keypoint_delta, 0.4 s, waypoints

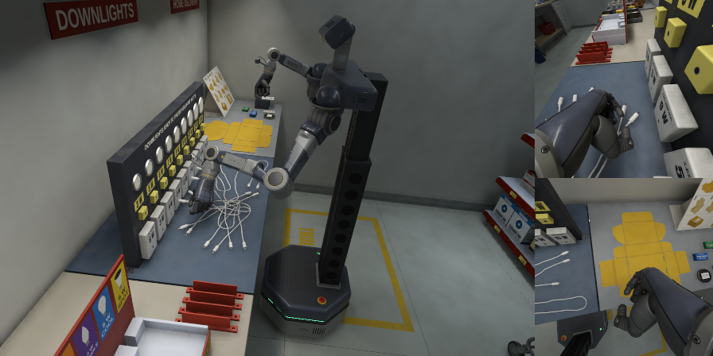R 22 548 1791, 23 82 -53, -65 53 55, 10, tips 17 29 106, 18 65 108, 6 43 75, -10 41 66, -21 39 59. L -240 784 1050, -47 88 -4, -24 -9 97, 10, tips 17 -29 106, 17 -65 108, 6 -43 74, -10 -40 66, -21 -39 59. Base. Camera 850, 4 50 86, 100 -8 0

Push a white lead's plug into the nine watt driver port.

R500500500497503503502498498t500501500i499500500m500500500r499500500l500500500 L497527499503502474507497475t500500500i500500500m500500500r500500500l500500500 B500500500
